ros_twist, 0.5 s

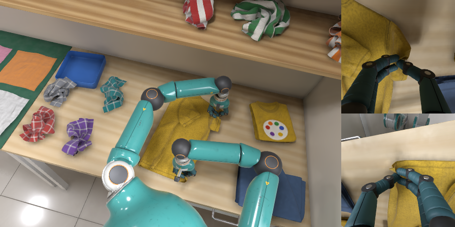R 306 64 828, 2 -17 -98, -27 95 -17, 0, tips 0 -4 142, 12 5 144, -12 5 144. L 647 93 850, 6 -10 -99, 25 -96 11, 0, tips 0 5 142, 12 -5 144, -12 -7 144. Base. Camera -34 -20 1842, 47 26 -84, 56 -83 6

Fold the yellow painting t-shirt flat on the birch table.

right_twist: {linear: {x: -0.007, y: 0.022, z: 0.019}, angular: {x: -0.19, y: -0.05, z: 0.00}}
right_gripper: {position: 0.000}
right_thumb: {thumb_x: 0.000, thumb_y: 0.000, thumb_z: 0.000}
right_index: {index_x: 0.000, index_y: 0.000, index_z: 0.000}
right_middle: {middle_x: 0.000, middle_y: 0.000, middle_z: 0.000}
left_twist: {linear: {x: -0.019, y: 0.070, z: 0.051}, angular: {x: -0.19, y: -0.16, z: 0.02}}
left_gripper: {position: 0.000}
left_thumb: {thumb_x: 0.000, thumb_y: 0.000, thumb_z: 0.000}
left_index: {index_x: 0.000, index_y: 0.000, index_z: 0.000}
left_middle: {middle_x: 0.000, middle_y: 0.000, middle_z: 0.000}
cmd_vel: {linear: {x: 0.000, y: 0.000}, angular: {z: 0.000}}
